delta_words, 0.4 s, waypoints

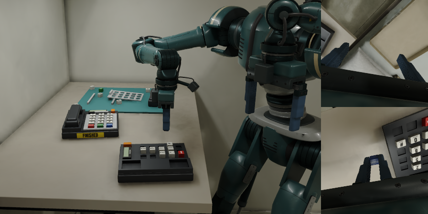R 22 421 1086, 0 100 0, -5 0 -100, 19. L 234 259 726, 0 100 0, 53 0 -85, 110. Base. Camera 497, 0 32 95, 100 -1 0

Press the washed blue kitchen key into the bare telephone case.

R right 35 down 10 near 62 ccw 7 close 19 L right 0 tipaway 0 B500500500
